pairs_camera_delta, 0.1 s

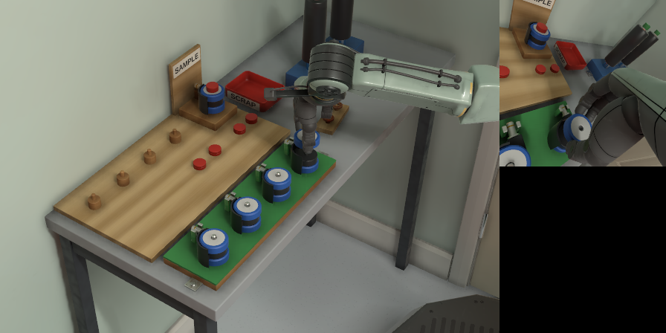R 109 -61 1584, 0 76 65, -2 -65 76, 42, tips 20 25 149, 31 86 150, 8 86 150, -13 52 68. Base. Camera 1071, 0 -77 -64

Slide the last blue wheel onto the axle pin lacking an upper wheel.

position x=+1 y=+2 z=+5 grip=-15 thumb thumb_x=+1 thumb_y=+18 thumb_z=-4 index index_x=-1 index_y=-9 index_z=-2 middle middle_x=+0 middle_y=-10 middle_z=-3 ring ring_x=+0 ring_y=+0 ring_z=+0 | base forward=+0 left=+0 turn_left=+0.0
